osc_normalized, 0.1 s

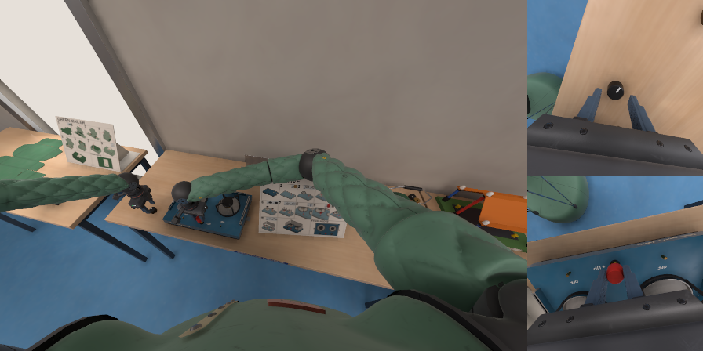R 555 278 97, 0 0 -100, 25 97 0, 28. L 665 565 46, 1 0 -100, 100 -2 1, 47. Base. Head -4 49. Camera 143 3 860, 65 -5 -76, -7 -100 1

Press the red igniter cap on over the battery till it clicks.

[0.000, 0.000, 0.000, 0.000, 0.000, 0.000, 0.97, 0.001, 0.001, -0.050, 0.000, 0.000, 0.000, 0.14, 0.000, 0.000, 0.000, 0.000, 0.000]
